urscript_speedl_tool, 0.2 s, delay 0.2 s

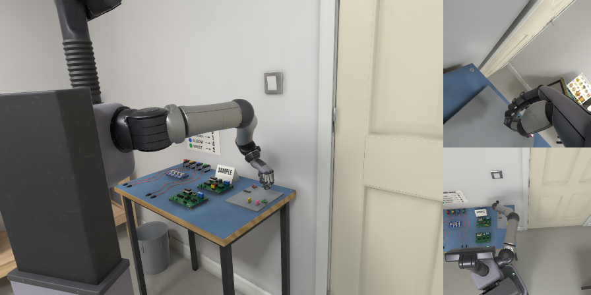R 148 439 1025, 0 100 0, 68 0 -73, 11, tips 12 26 104, 20 49 105, 5 50 106, -9 35 51. Base. Camera 495, -2 25 97, 100 7 0

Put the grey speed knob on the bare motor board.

speedl(in_tool([-0.216, -0.172, -0.001, -0.01, -0.02, 0.94]), a=5)
rq_move(255)
set_thumb([0.000, 0.000, 0.000])
set_index([0.000, 0.000, 0.000])
set_middle([0.000, 0.000, 0.000])
set_ring([0.000, 0.000, 0.000])
set_base([0.000, 0.000, 0.00])
